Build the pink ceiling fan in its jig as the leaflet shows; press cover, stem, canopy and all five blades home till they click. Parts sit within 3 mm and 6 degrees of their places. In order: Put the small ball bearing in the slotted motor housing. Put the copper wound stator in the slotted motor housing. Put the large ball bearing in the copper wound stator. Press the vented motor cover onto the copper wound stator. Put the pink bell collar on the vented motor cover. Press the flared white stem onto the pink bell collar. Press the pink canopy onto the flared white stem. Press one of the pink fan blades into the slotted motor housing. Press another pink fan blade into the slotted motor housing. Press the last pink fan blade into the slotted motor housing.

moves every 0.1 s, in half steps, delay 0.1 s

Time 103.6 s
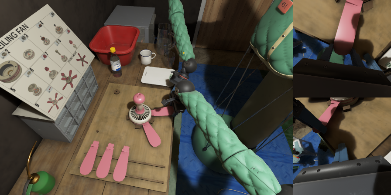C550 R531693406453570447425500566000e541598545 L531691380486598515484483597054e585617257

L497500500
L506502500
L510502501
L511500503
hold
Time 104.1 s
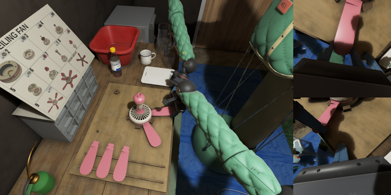C550 R531693406453570447425500566000e541598545 L531691380484598515485483597054e586618257

hold
L504502501
L501502501501500499512
hold
hold
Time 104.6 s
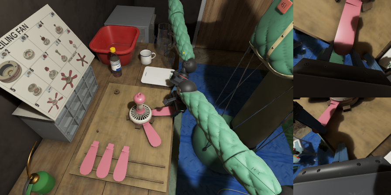C550 R531693406453570447425500566000e541598545 L531691380483597515484483597059e586618257

hold
hold
hold
L501476499
L498452493500498500492e491474489
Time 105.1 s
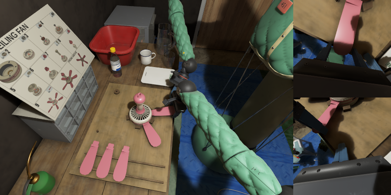C550 R531693406453570447425500566000e541598545 L531690380484598515484482597066e586618257

L488452461499488499500e504464473
L479466424496476496500e525464460
L471484403497470494500e537466455
L466494397497466494500e537468458
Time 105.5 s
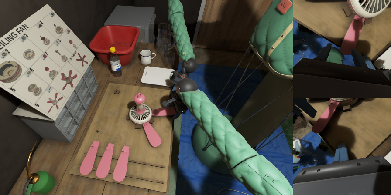C550 R531693406453570447425500566000e541598545 L528681369484598512473484595066e588611251

L457502395496464496500e535472464
L453502402496466496500e526476473
L444502405497464494500e517478480
L436500411497464494500
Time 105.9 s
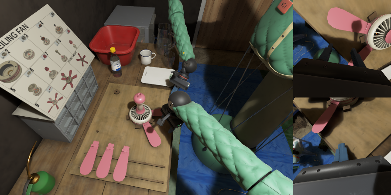C550 R531693406453570447425500566000e541598545 L518681347486599506449488585058e596605243

L425500419497464494500
L415502432498466493500
L407502447498466493500
L404502461499468496500e451502531
